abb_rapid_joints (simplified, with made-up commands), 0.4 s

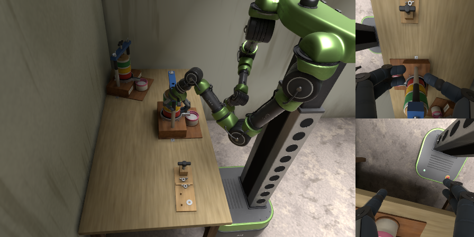R joints -71 -53 126 -26 -103 -40, 121 -251 74, 0 0 -100, -38 93 0, 115, tips 0 -67 145, 12 65 147, -12 65 147. L joints -39 16 114 -18 -95 -153, 477 -67 310, -3 -4 -100, 99 -10 -2, 32, tips 0 25 129, 12 -24 131, -12 -25 131. Torso joints 649. Base. Camera 612 874 1135, -11 -73 -68, -99 10 6
T_ROB_R: MoveAbsJ [-70.8,-53.1,125.8,-25.9,-103.5,-40.4], v10, fine, tool0;
T_ROB_R: g_MoveTo 114.6;
T_ROB_R: Set_thumb [0.0,-66.7,145.2];
T_ROB_R: Set_index [11.5,65.0,146.7];
T_ROB_R: Set_middle [-11.5,65.0,146.7];
T_ROB_L: MoveAbsJ [-39.1,16.3,114.1,-18.5,-95.3,-153.2], v10, fine, tool0;
T_ROB_L: g_MoveTo 32.0;
T_ROB_L: Set_thumb [0.0,24.8,129.1];
T_ROB_L: Set_index [11.5,-24.1,130.9];
T_ROB_L: Set_middle [-11.5,-24.5,131.0];
Set_torso [649.0];
Set_base [0.0,0.0,0.0];

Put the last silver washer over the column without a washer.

T_ROB_R: MoveAbsJ [-70.7,-53.1,125.8,-26.0,-103.4,-40.5], v10, fine, tool0;
T_ROB_R: g_MoveTo 115.3;
T_ROB_R: Set_thumb [0.0,-66.6,145.3];
T_ROB_R: Set_index [11.5,65.3,146.7];
T_ROB_R: Set_middle [-11.5,65.3,146.6];
T_ROB_L: MoveAbsJ [-30.9,3.6,118.5,-22.4,-89.2,-147.0], v300, fine, tool0;
T_ROB_L: g_MoveTo 32.2;
T_ROB_L: Set_thumb [0.0,25.0,129.2];
T_ROB_L: Set_index [11.5,-24.2,130.8];
T_ROB_L: Set_middle [-11.5,-24.6,130.9];
Set_base [-0.1,0.1,0.0];
